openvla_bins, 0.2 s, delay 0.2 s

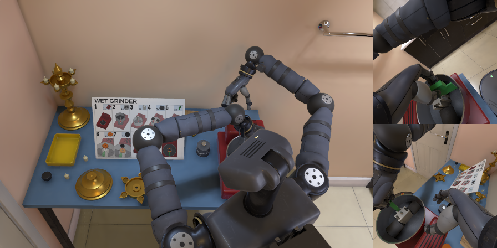R 213 -57 1324, 23 90 37, -96 28 -10, 68, tips 15 5 125, 24 88 125, 6 88 125, -10 41 66, -21 39 59. L 269 110 1247, 0 68 73, -100 1 0, 9, tips 15 -33 124, 24 -57 125, 6 -58 125, -10 -43 56, -22 -42 51. Base. Camera 1254, 3 -67 -75

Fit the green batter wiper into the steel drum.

128 128 128 128 128 128 180 128 128 128 128 128 128 128 128 128 128 128 128 128 128 128 128 129 129 128 128 128 0 128 128 128 128 128 128 128 128 128 128 128 128 128 128 128 128 128 128
